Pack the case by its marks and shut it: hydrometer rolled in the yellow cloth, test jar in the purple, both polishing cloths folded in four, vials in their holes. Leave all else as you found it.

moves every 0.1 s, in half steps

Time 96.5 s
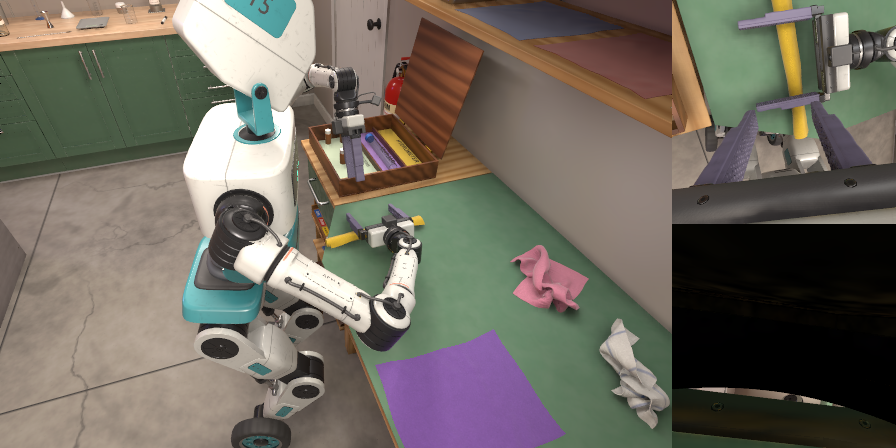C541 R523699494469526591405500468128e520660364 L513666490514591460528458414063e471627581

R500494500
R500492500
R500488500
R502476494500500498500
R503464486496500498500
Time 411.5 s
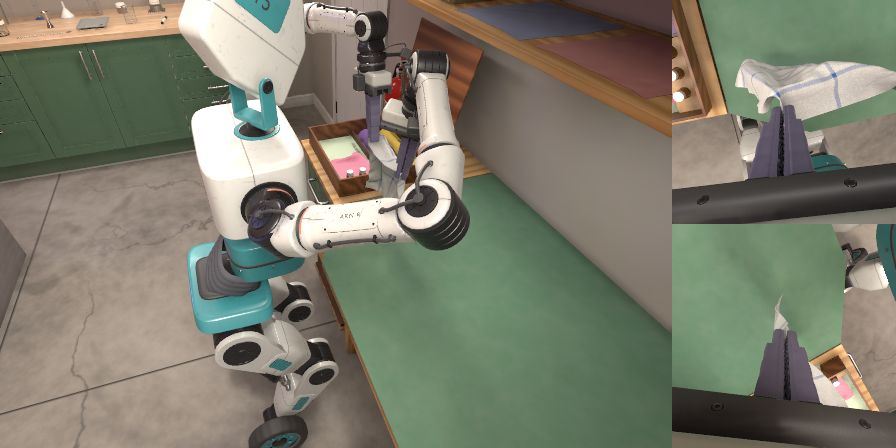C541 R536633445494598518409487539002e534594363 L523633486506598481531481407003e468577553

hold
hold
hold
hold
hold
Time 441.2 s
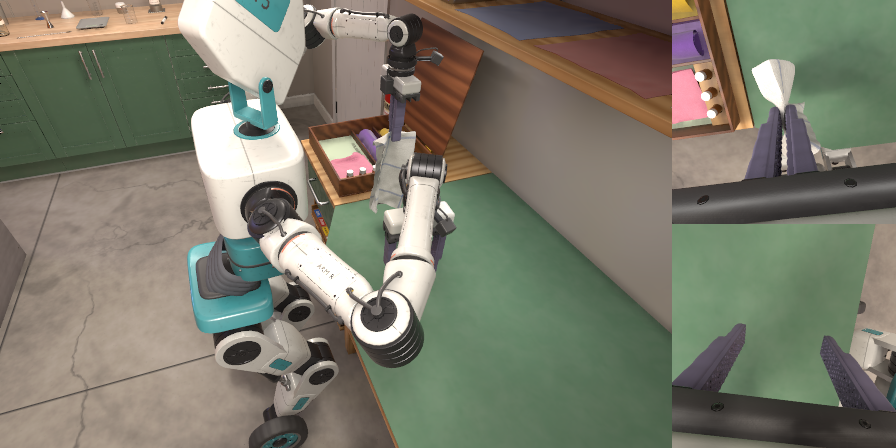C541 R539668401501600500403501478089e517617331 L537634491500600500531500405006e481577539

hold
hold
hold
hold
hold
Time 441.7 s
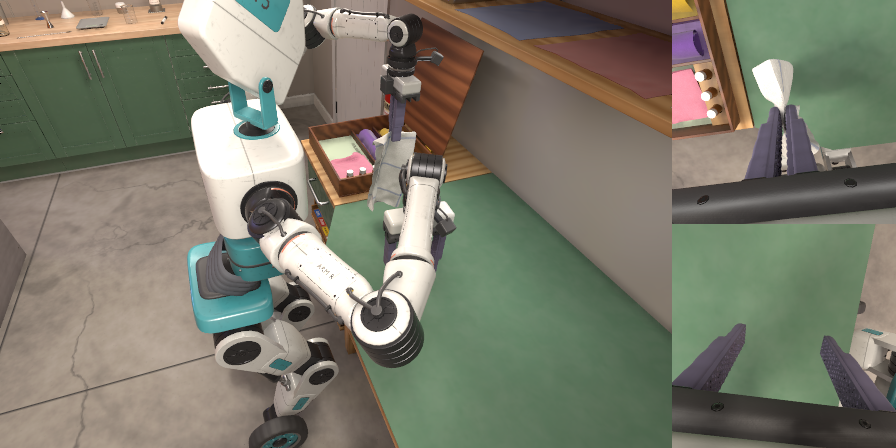C541 R539668401501600500403501478089e517617331 L537634491500600500531500405006e481577539

hold
hold
hold
hold
hold
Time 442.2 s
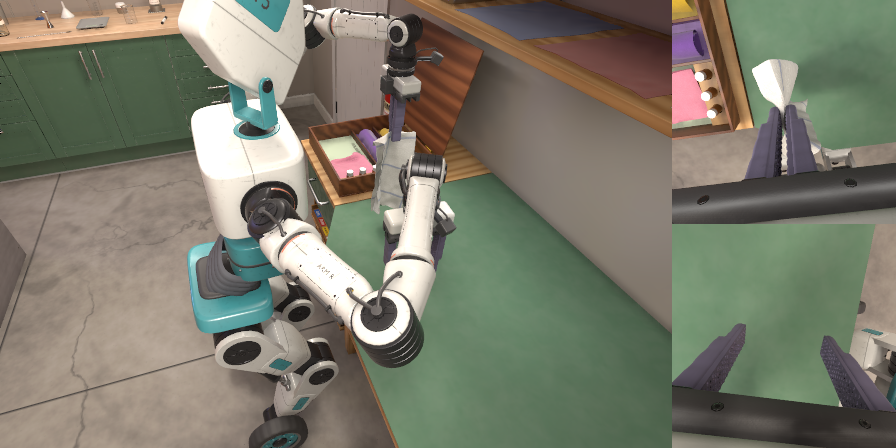C541 R539668401501600500403501478089e517617331 L537634491500600500531500405006e481577539

hold
hold
hold
hold
hold
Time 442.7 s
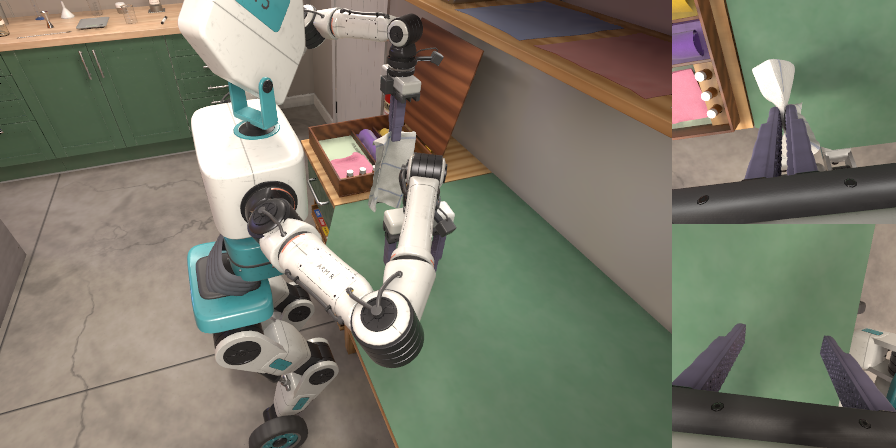C541 R539668401501600500403501478089e517617331 L537634491500600500531500405006e481577539

hold
hold
hold
hold
hold
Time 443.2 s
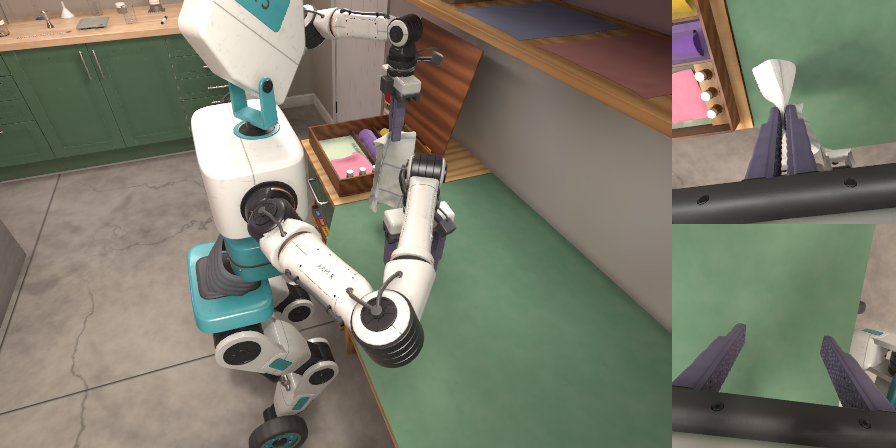C541 R539668401501600500403501478089e517617331 L537634491500600500531500405006e481577539

hold
hold
hold
hold
hold
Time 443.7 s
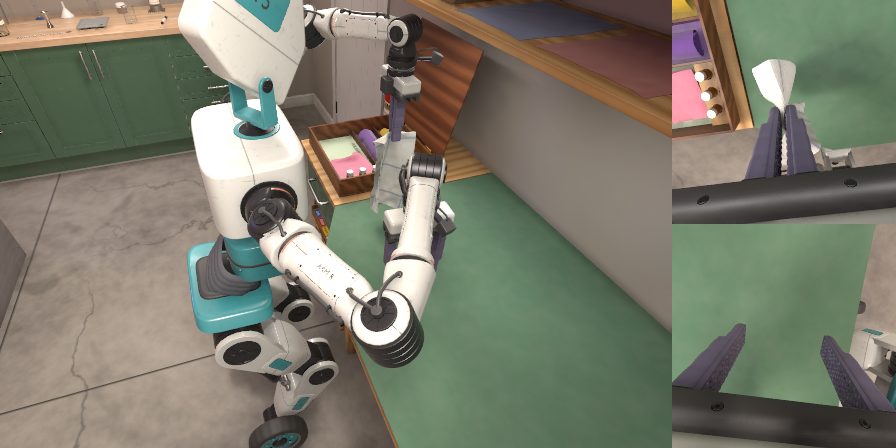C541 R539668401501600500403501478089e517617331 L537634491500600500531500405006e481577539

hold
hold
hold
hold
hold
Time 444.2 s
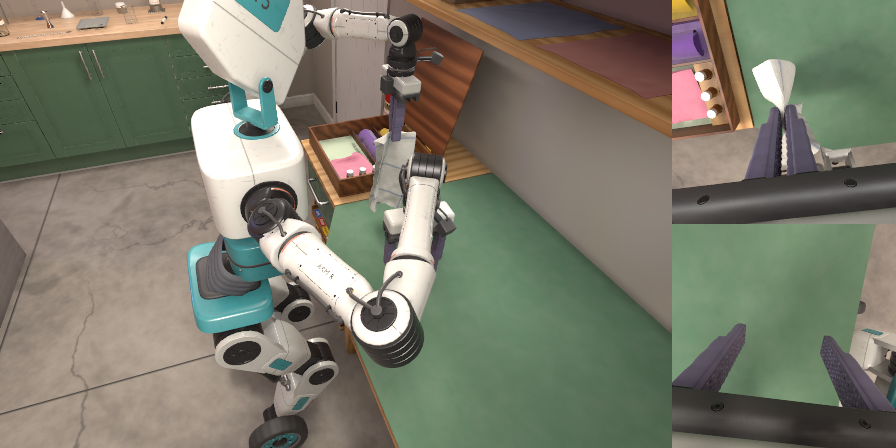C541 R539668401501600500403501478089e517617331 L537634491500600500531500405006e481577539

hold
L496488510500498500500
L491474520
L485462531
L482456539500498500500
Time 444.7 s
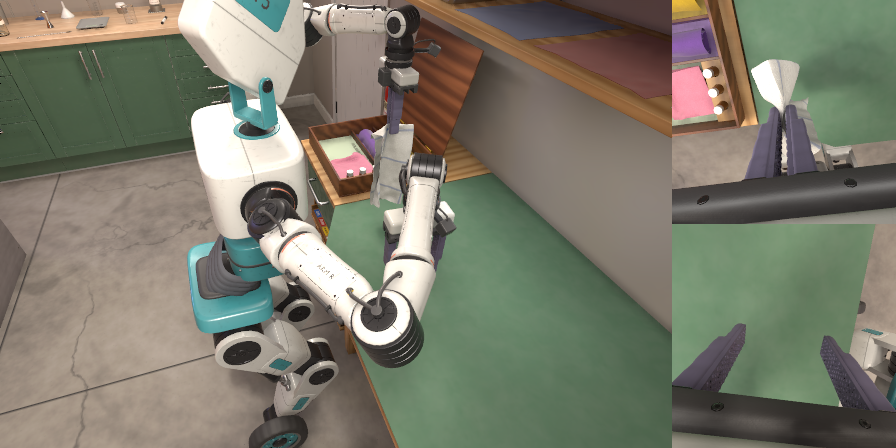C541 R539668401501600500403501478089e517617331 L535629495500600500532500405006e478576541

L478454545
L476458551500498500500
L477468557
L477478561500498500500e464498534
L477488565e462502538
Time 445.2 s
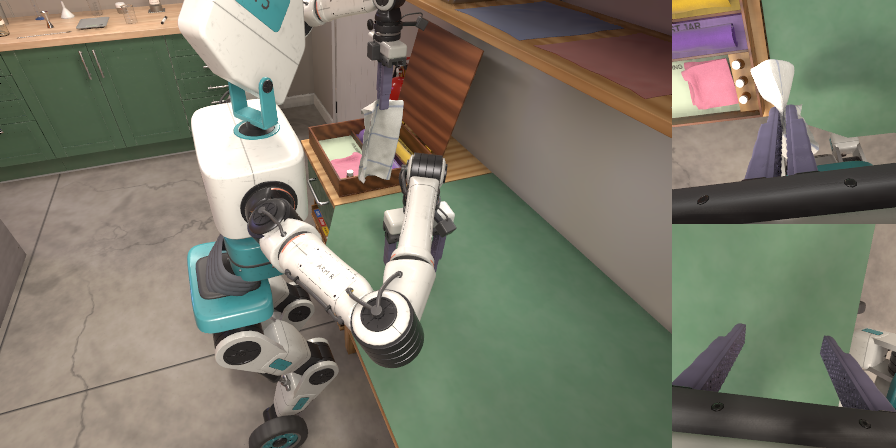C541 R539668401501600500403501478089e516617331 L530620508500600500533500406006e469575549

L475496569e464508540
L475500571
L477500571
L477498573
L475500571e459506528
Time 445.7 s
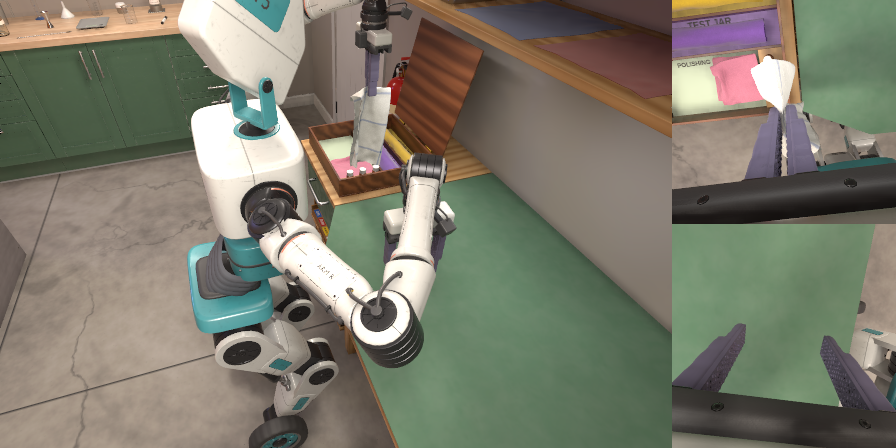C541 R539668401501600500403501478089e516617331 L522619529500600499534499406006e460579560

L475500571e455498522
L475498571e459504522
L475498571e461504518
L475498571e463504516
L475498571e467510518
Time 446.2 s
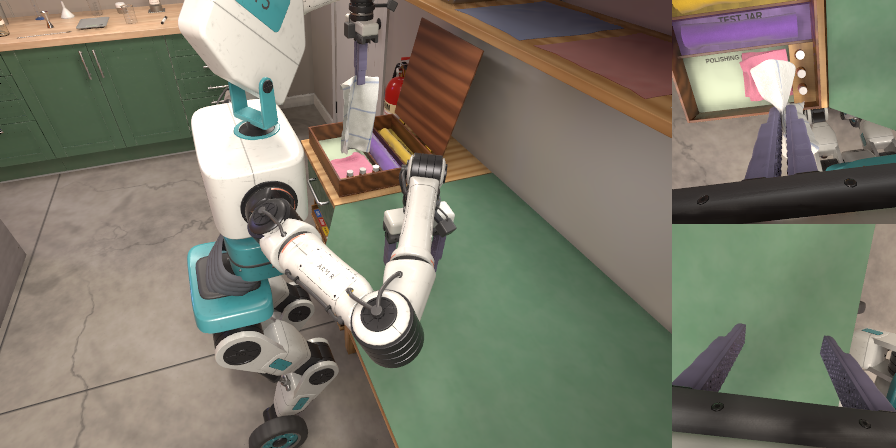C541 R539668401501600500403501478089e516617331 L515618549500600499534499406006e448580566

L477500571e473516519
L477500571e477516519
L475498571e479516517
L475498571e479516515
L475500571e480510511
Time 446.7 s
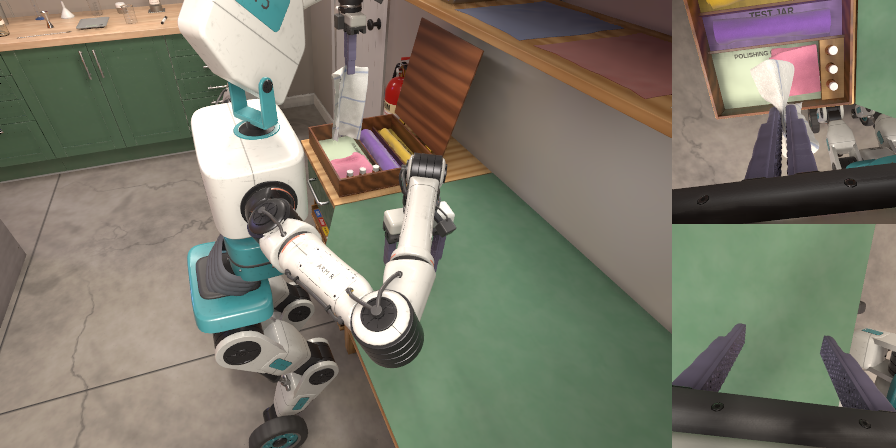C541 R539668401501600500403501478089e516617331 L509618568500600499534499406006e441584571

L475498571e478502505
L475498571e480498501
L477500571e484498501
L477500571e488498501
L477500571e494498498
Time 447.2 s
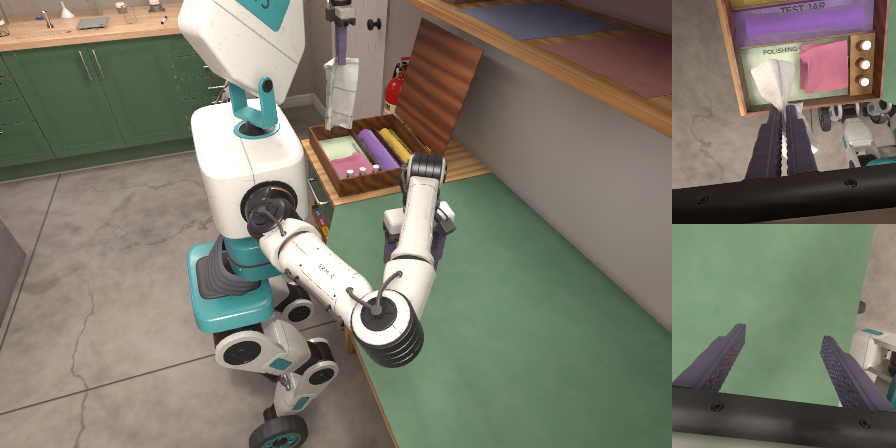C541 R539668401501600500403501478089e516617331 L502618588500600499534499406006e437585572

L475500573e498500498
L475502571e502500500
L477502571e506502500
L477504571e514502501
L477506571e520504499
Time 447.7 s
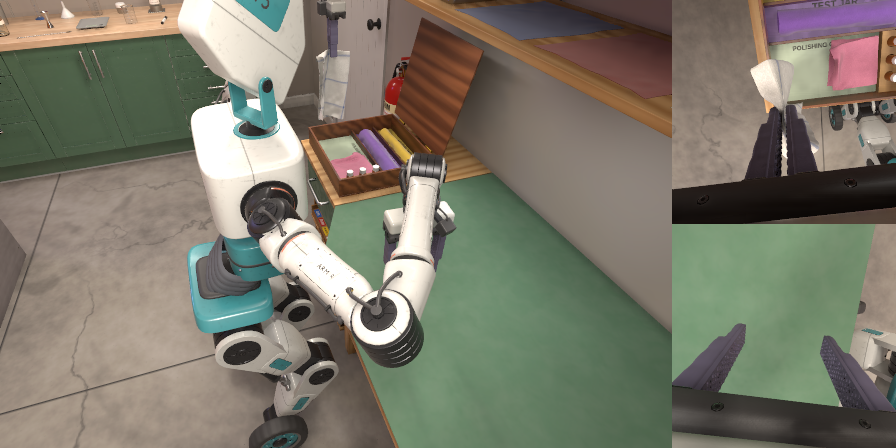C541 R539668401501600500403501478089e516617331 L495619608500600499534499406006e438585572

L477506569e526506499
L479508567e534508498
L481518561e534516502
L484530553e526524507
L488540541
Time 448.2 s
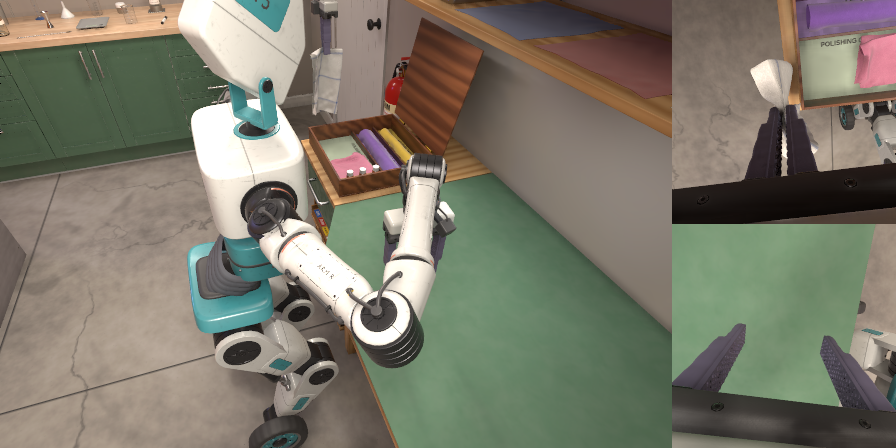C541 R539668401501600500403501478089e516617331 L489623625500600499534499406006e447589573

L493544526
L495536516
L496526510
L498514504
hold
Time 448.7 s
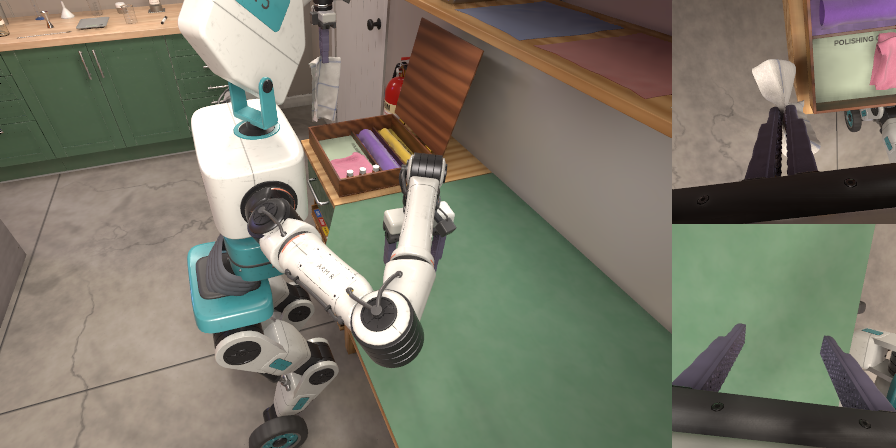C541 R539668401501600500403501478089e516617331 L488632629500600500534500406006e444593576

hold
hold
hold
hold
hold
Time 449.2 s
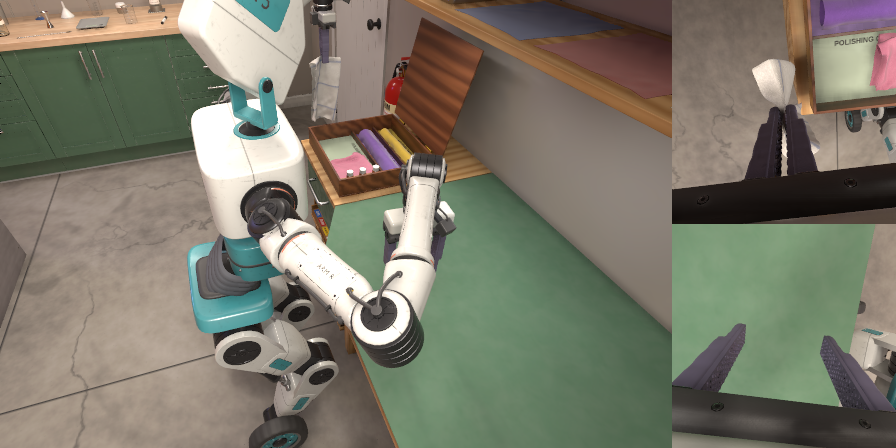C541 R539668401501600500403501478089e517617331 L488632629500600500534500406006e444593576

hold
hold
hold
hold
hold
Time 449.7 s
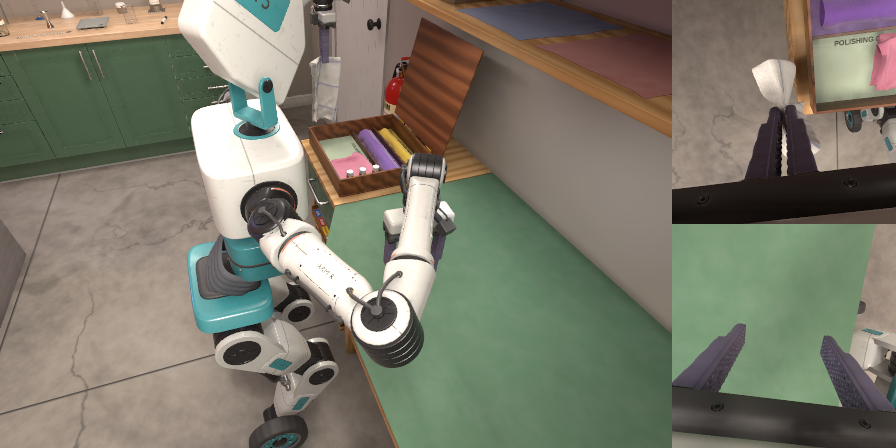C541 R539668401501600500403501478089e517617331 L488632629500600500534500406006e444593576

hold
hold
hold
hold
hold
hold
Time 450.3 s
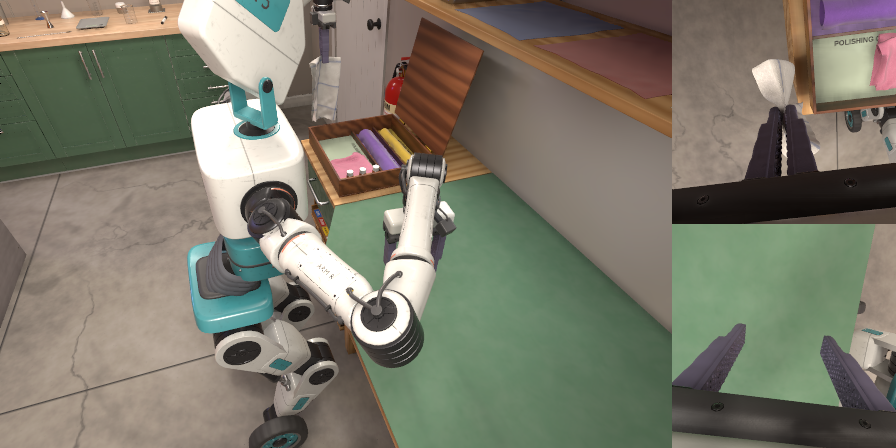C541 R539668401501600500403501478089e517617331 L488632629500600500534500406006e444593576

hold
hold
hold
L504512498
L508524498
L510532498500502500500
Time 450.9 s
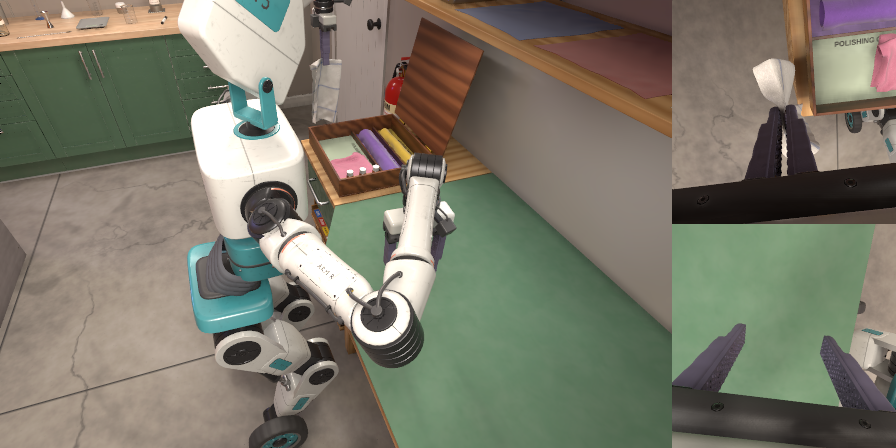C541 R539668401501600500403501478089e517617331 L488634629500600500534500406006e442594576

L512538493
L513540485
L515540477
L515534469
L512532465
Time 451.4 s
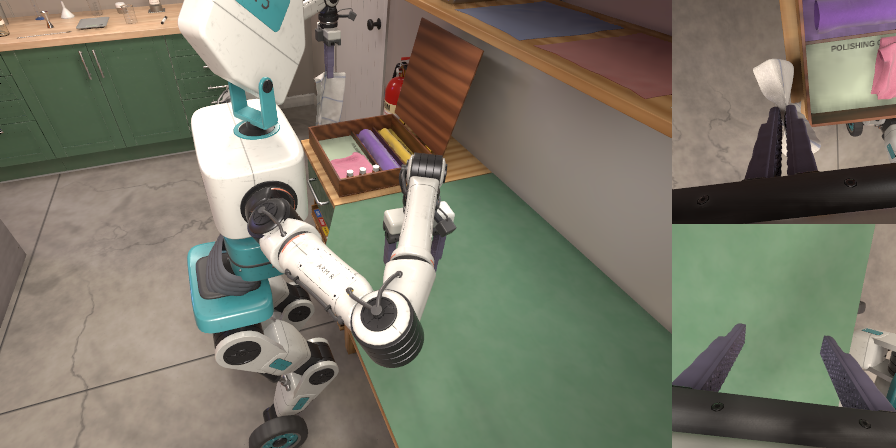C541 R539668401501600500403501478089e517617331 L492644625500600500533500406006e436599579

L512530463
L512532461
L514530459
L514530459
L512530459
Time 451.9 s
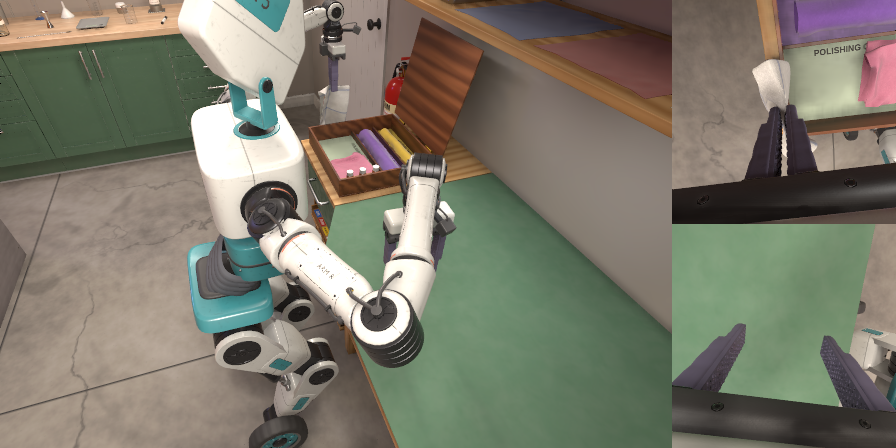C541 R539668401501600500403501478089e517617331 L496653614500600501533501406006e430604581

L512530459
L512530459
L510530457
L512528457
L512528459
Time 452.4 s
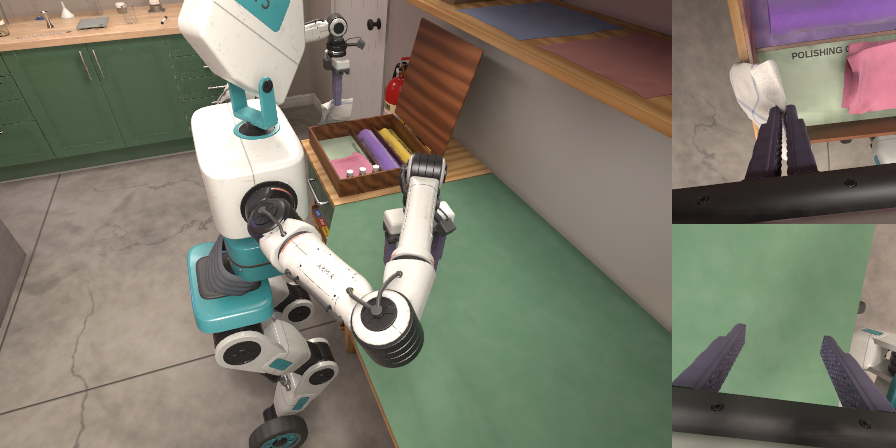C541 R539668401501600500403501478089e517617331 L499661603500600501533501406006e428607582

L510530459
L510530457
L512528457
L512528457
L510528457
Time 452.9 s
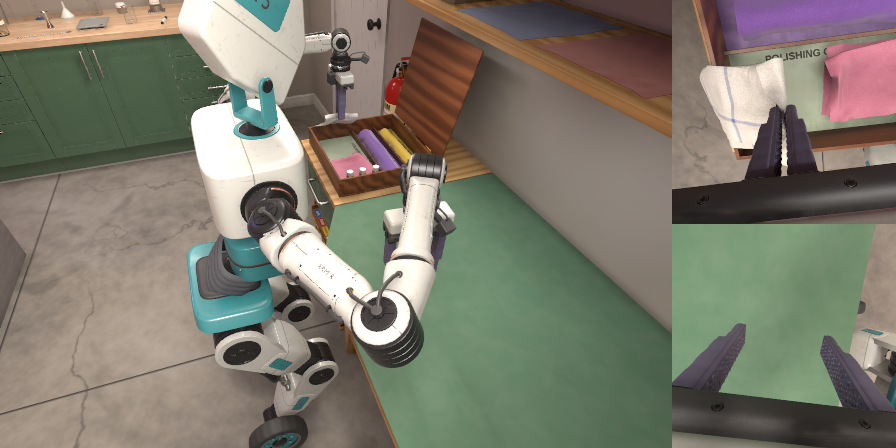C541 R539668401501600500403501478089e517617331 L502670591500600500533500406006e428609583

L508528460
L508524464
L509520470
L507516476
L503512484
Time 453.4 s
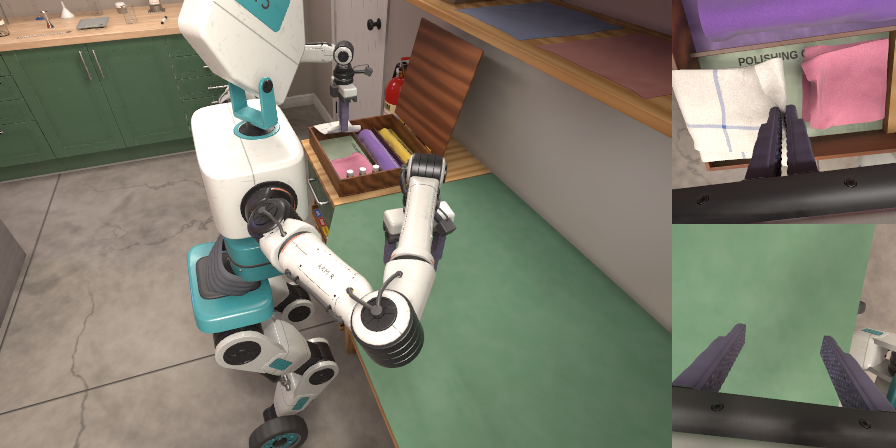C541 R539668401501600500403501478089e517617331 L505676581500600500533500406006e430610583

L502504492
hold
L500500500
hold
hold
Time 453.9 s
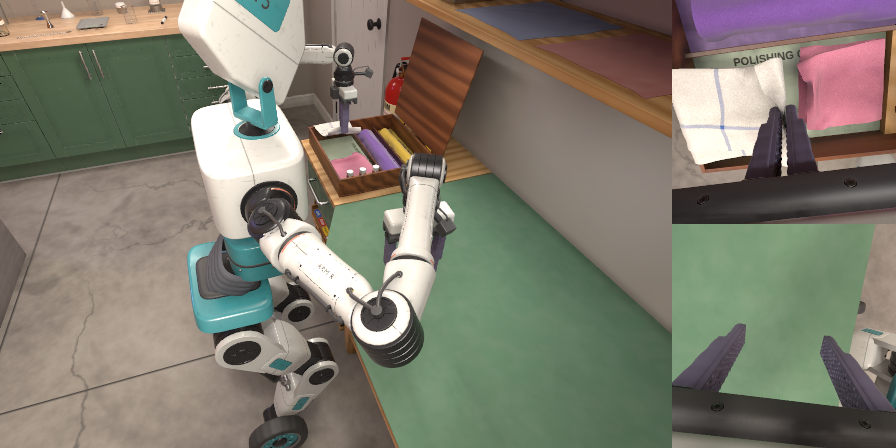C541 R539668401501600500403501478089e517617331 L505677580500600500533500406006e430610583

hold
hold
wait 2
L502504496
L504508490
L503512486
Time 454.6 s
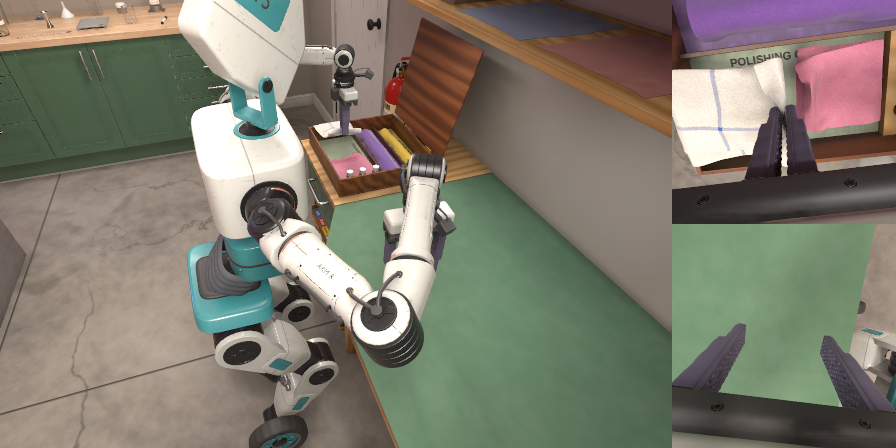C541 R539668401501600500403501478089e517617331 L505678579500600500533500406006e430610583

L503514484
L505516482
L507518480
L505518478
L505516478
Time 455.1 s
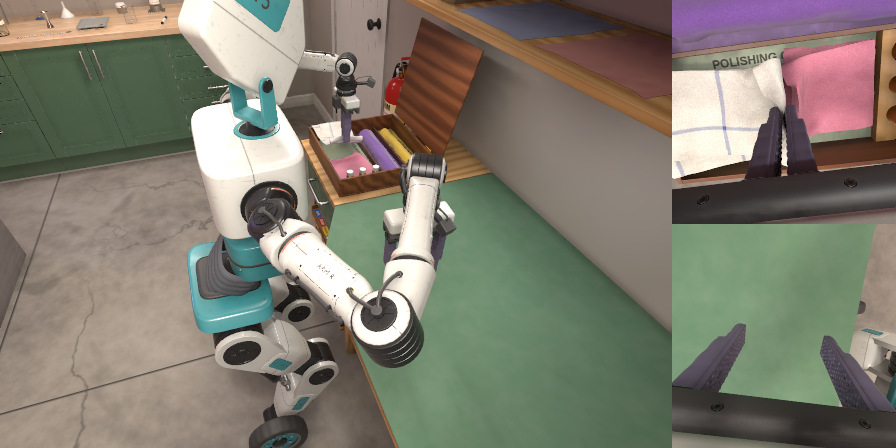C541 R539668401501600500403501478089e517617331 L507682574500600500533500406006e432611583

L507512476e510510502
L509512476e512510501
L507512476e508508502
L507508476e510500500
L505508478
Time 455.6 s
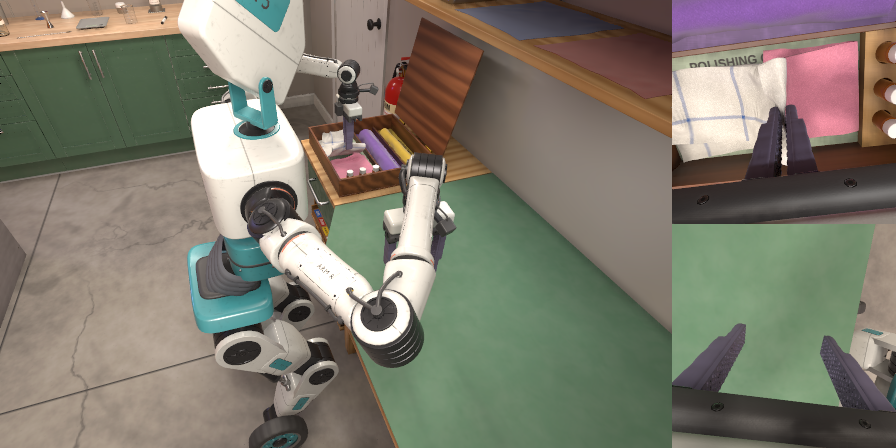C541 R539668401501600500403501478089e517617331 L509685567500600500533500406006e435612583

L507506480
L505506484
L504504490
hold
hold
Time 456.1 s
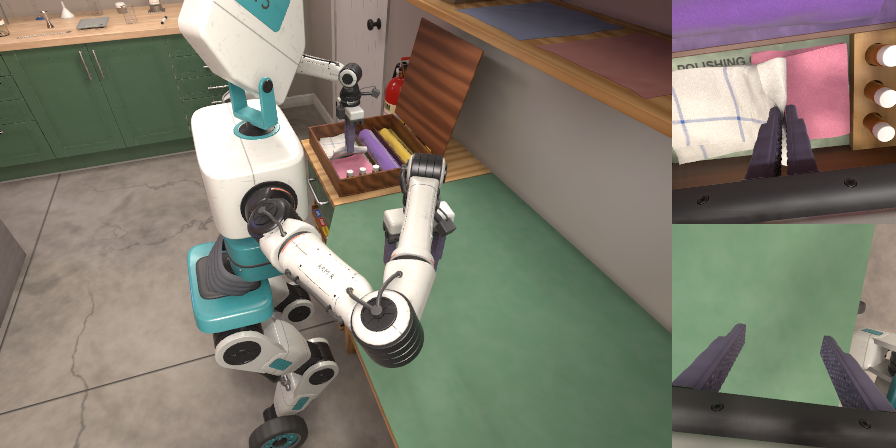C541 R539668401501600500403501478089e517617331 L510687564500600500533500406006e437611583

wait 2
L500500498
L502498496
L504498492
L506498490
L506498490
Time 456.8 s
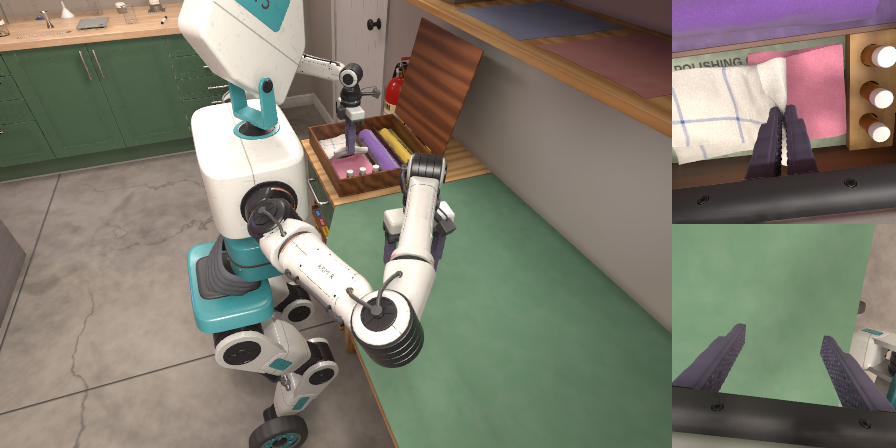C541 R539668401501600500403501478089e517617331 L510686562500600500533500406006e438611583

L506498490
L504498492
hold
L498494506
L495488514
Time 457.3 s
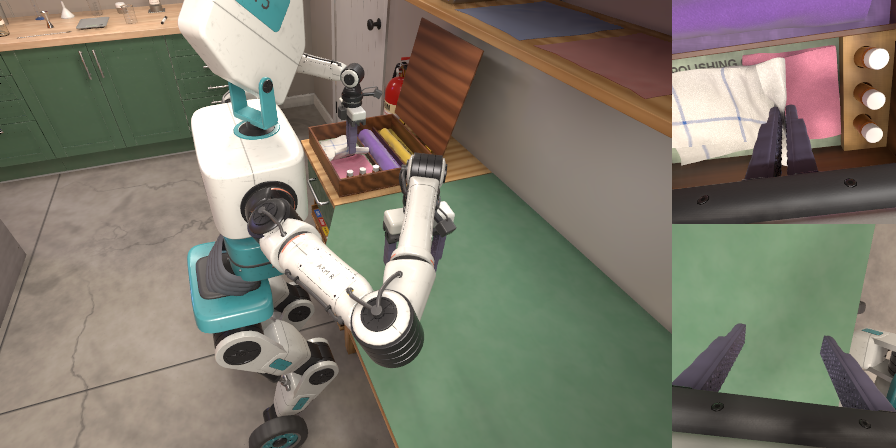C541 R539668401501600500403501478089e517617331 L511685561500600500533500406006e439611582

L493484524
L491482530
L490484535
L490486539
L488490541
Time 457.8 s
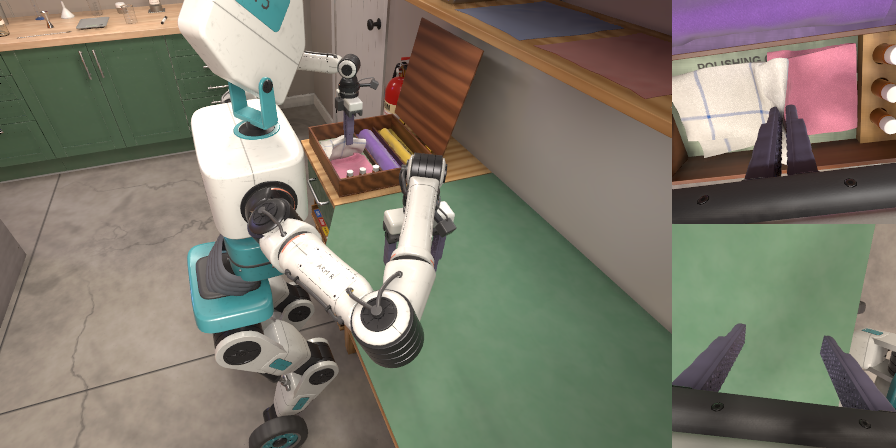C541 R539668401501600500403501478089e517617331 L509681570500600500533500406006e435612583

L488496541500500500500
L488500543e482502501
L488504543
L488510541
L486516539
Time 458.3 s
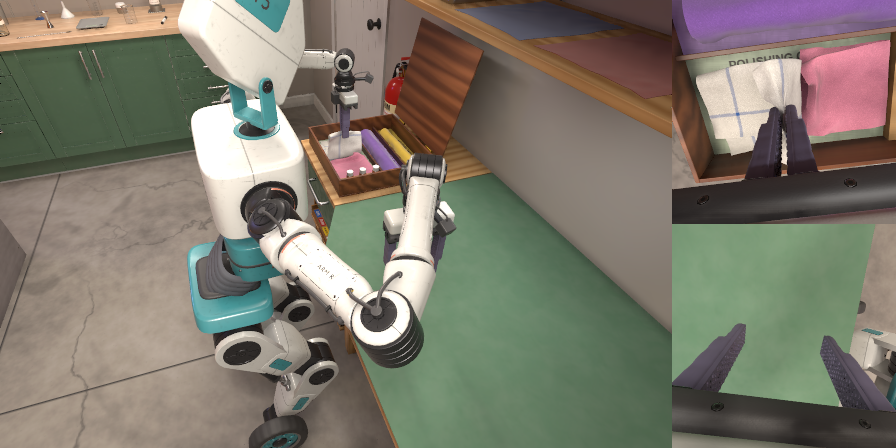C541 R539668401501600500403501478089e517617331 L505681581500600499533499406006e430614584

L488520537
L490524535
L491528530
L491532528
L491530522
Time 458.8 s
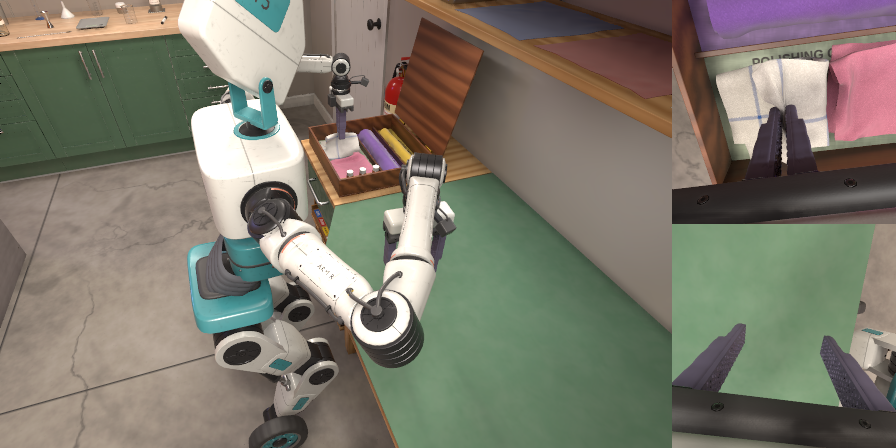C541 R539668401501600500403501478089e517617331 L502688590500600500533500406006e427617584

L495526518
L497520512
L498514508
L498508504
hold
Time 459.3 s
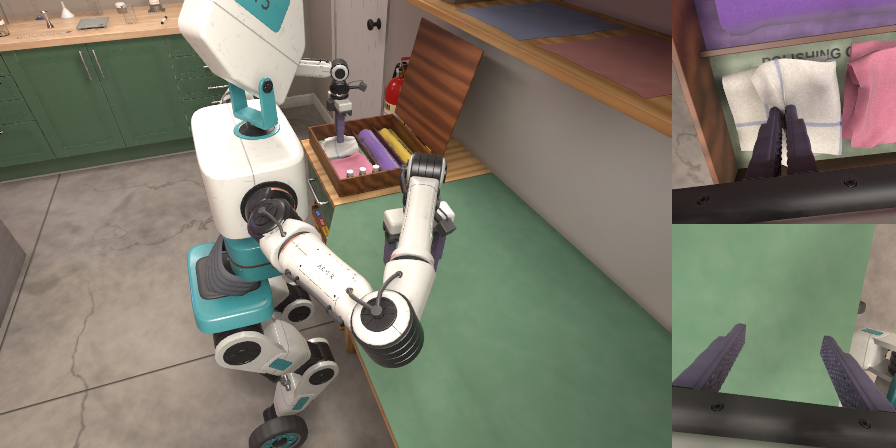C541 R539668401501600500403501478089e517617331 L501694593500600500533500406006e427618584

hold
hold
L500502502
L500506502498502498500
L498510504
L498512504496502500500
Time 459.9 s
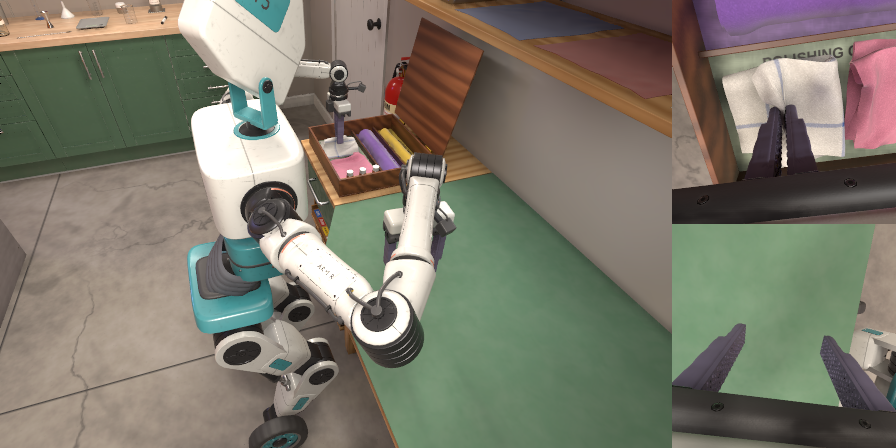C541 R539668401501600500403501478089e517617331 L501695594501600499532498405006e426619584

L498514502496502500500
L498514500
L498512500
L500510498
L500510496
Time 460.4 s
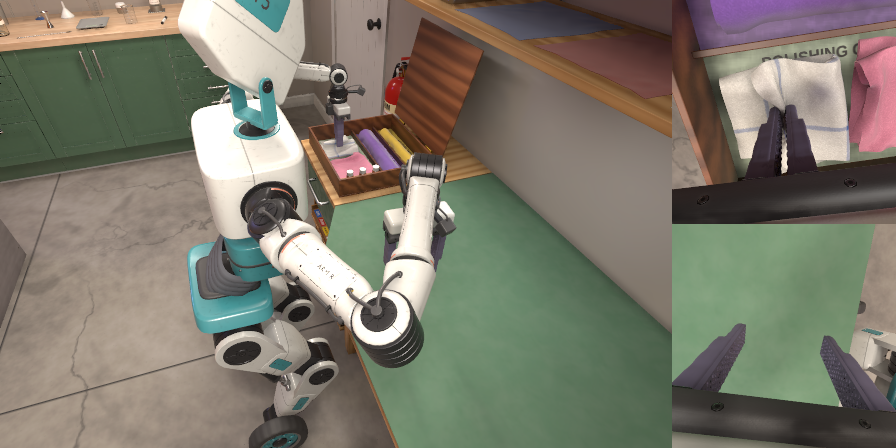C541 R539668401501600500403501478089e517617331 L500698594501600497532497405006e426620584

hold
L500504498
hold
L500502500
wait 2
L500504500
hold
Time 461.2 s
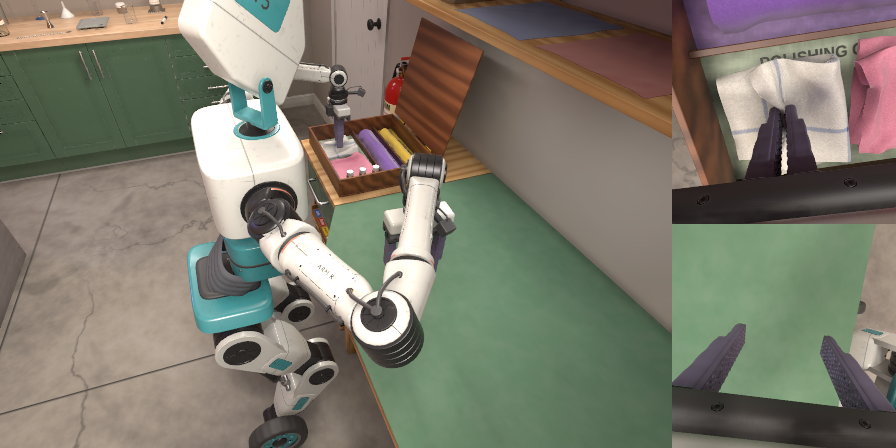C541 R539668401501600500403501478089e517617331 L501699594501600497532497405006e427620584

hold
L500502500500500500505
L498502502
L498502506498500500511
L498502508
L498500506500500498506
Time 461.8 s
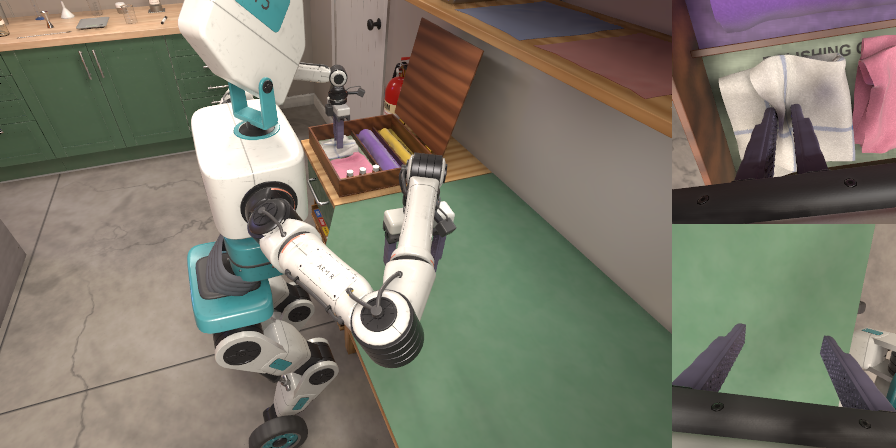C541 R539668401501600500403501478089e517617331 L500700595501600496531496405017e426620584

L498500506
L498500506500500500505
L498502506
L498504506500500500506
L498504506
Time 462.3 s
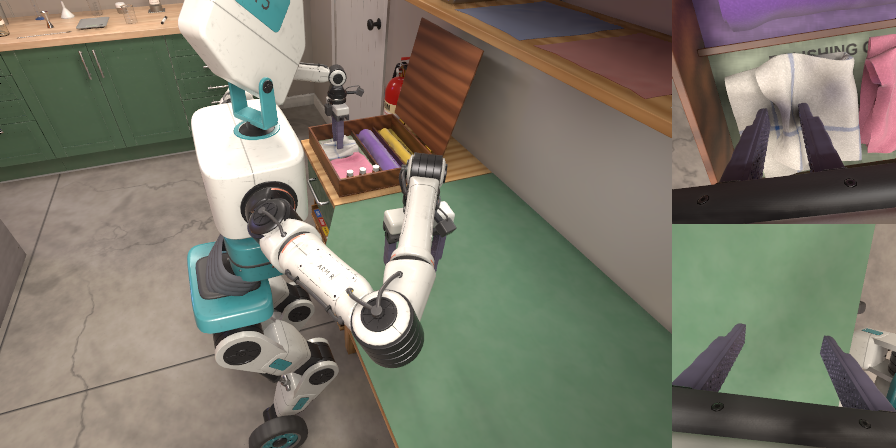C541 R539668401501600500403501478089e517617331 L500700596501600496532496405034e426621584

L498504506500500500506
L498504506
L498502506502500500506
L498502508
L498504508500500500500
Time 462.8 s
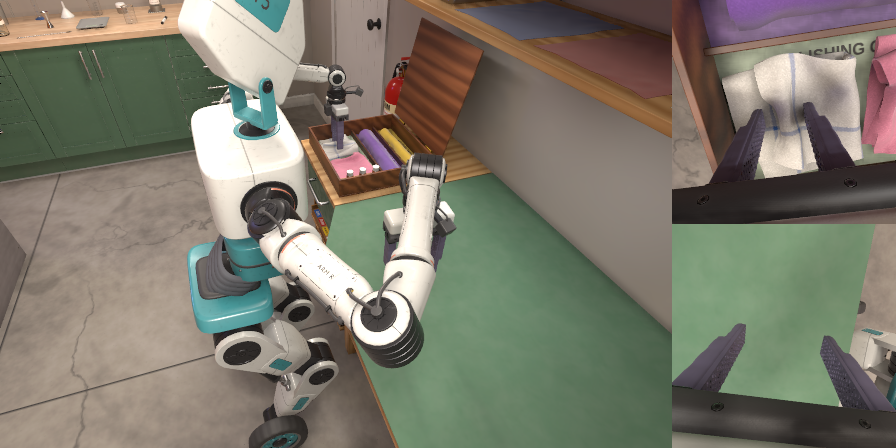C541 R539668401501600500403501478089e517617331 L499700598501600497531497405046e426621584

hold
hold
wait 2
L498504500498500500500
L498504498
L496504498498498502500
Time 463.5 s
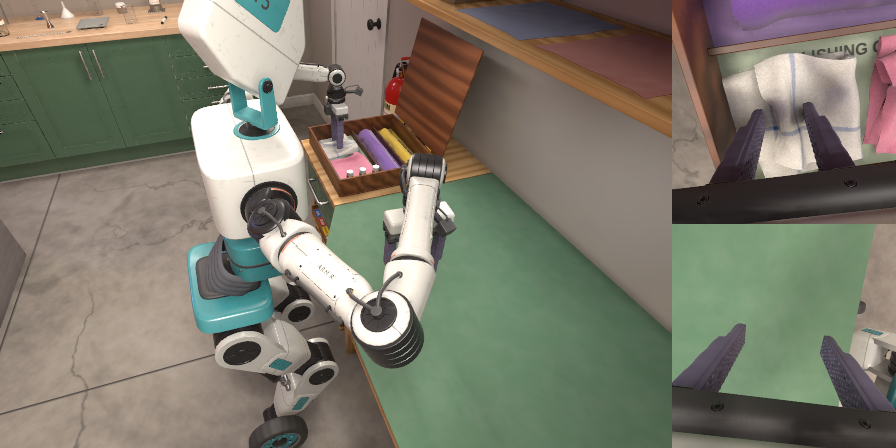C541 R539668401501600500403501478089e517617331 L499700598502600497532496405046e426621584

L494504494498496502500
L492504492498494500500
L492506492500492500500
L492504492500492500500
L492504490498492502500
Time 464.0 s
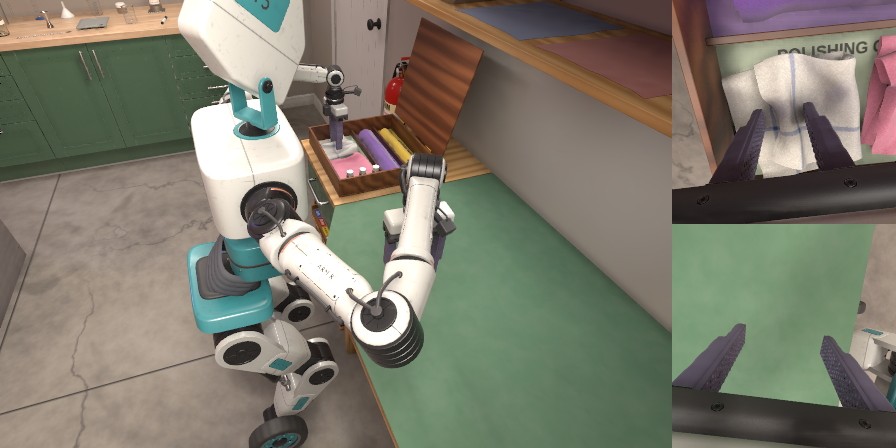C541 R539668401501600500403501478089e517617331 L498700597502600497537497407046e424621584

L492504492498494502500
L494504494498496500500
hold
hold
hold
hold
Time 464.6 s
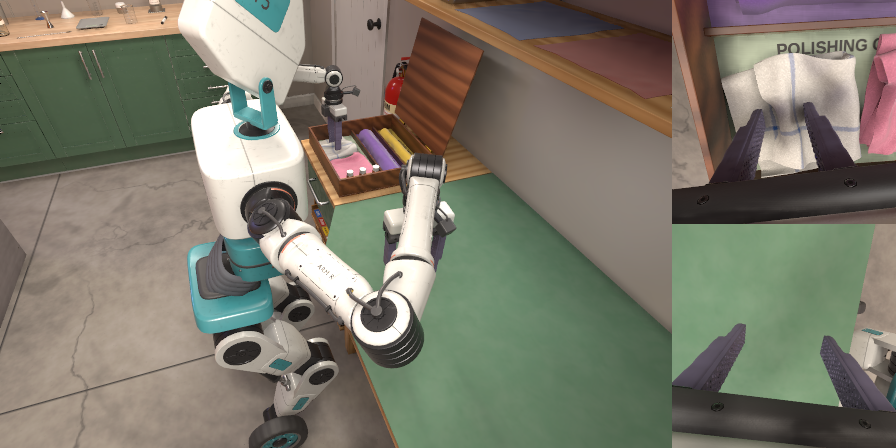C541 R539668401501600500403501478089e517617331 L497700596502600497540496408046e423622584

L500504500498500502500
L502504500498502502500
L506506500498506500500
L508504502498510500500
L510504502500512500500
